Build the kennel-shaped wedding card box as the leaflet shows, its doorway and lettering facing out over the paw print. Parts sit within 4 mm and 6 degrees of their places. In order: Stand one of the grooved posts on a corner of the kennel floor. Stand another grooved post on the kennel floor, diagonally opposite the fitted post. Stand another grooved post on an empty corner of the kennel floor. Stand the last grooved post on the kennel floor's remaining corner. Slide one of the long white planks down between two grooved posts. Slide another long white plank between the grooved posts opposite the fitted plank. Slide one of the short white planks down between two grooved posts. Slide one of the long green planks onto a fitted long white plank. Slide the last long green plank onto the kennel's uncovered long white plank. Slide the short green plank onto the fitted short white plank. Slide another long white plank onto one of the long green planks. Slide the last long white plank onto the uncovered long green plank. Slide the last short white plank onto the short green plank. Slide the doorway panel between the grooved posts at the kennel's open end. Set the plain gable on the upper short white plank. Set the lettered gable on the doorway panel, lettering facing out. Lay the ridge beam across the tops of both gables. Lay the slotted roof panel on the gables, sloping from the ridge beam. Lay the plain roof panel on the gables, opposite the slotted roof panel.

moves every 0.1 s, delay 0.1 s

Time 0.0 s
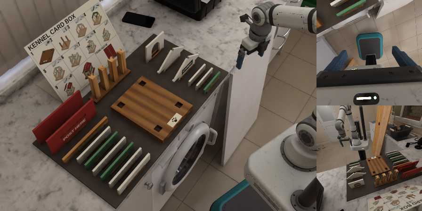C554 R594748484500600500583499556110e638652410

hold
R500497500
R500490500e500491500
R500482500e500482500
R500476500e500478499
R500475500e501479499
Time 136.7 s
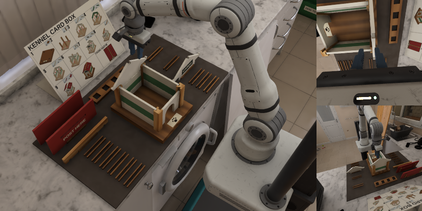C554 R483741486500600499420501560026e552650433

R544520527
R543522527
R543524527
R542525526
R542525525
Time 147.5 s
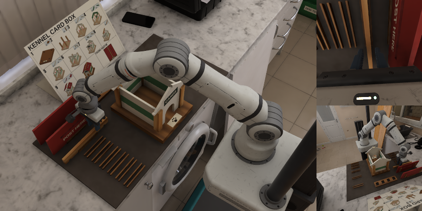C554 R437792434500600500420499560028e512678419

R500520500
R500516500
R501508500
hold
hold
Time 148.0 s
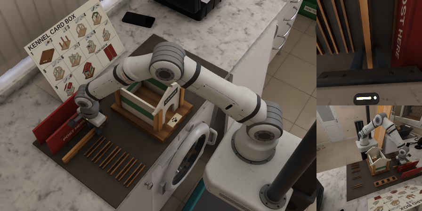C554 R437800434500600500420500560028e509683420

R500500500500500500472
hold
hold
hold
hold
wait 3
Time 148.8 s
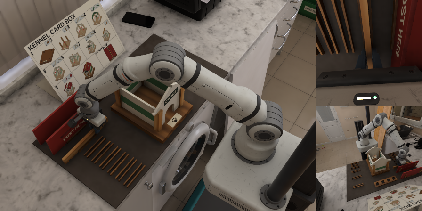C554 R437800434500600500420500560011e509683420

R500498500
R500487500
R502473500500501500500
R510461502499506499500
R518455505498511498500
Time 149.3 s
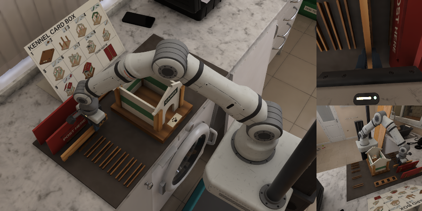C554 R438793434500600500421500562011e511679420

R524454508497515497500
R529457509496518496500
R533459509496521496500
R534460510496522496500
R535461510495522496500
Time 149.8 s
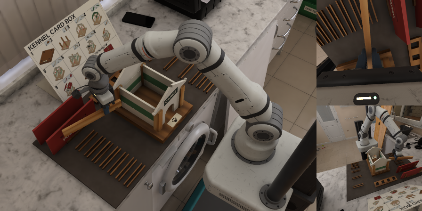C554 R453769439504600494446507584011e526664421

R536463511494523497500
R537464511494524498500
R537464511494525498500
R537465511494525498500
R537467512493525499500
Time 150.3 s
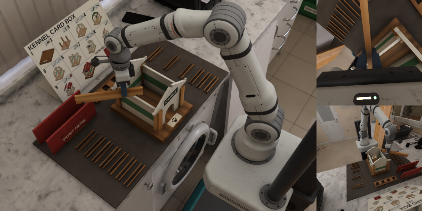C554 R472749445502598481488519598011e546650423

R538468513493526500500
R539469513493526501500
R540471513494527501500
R540476513494528501500
R537491513494526502500
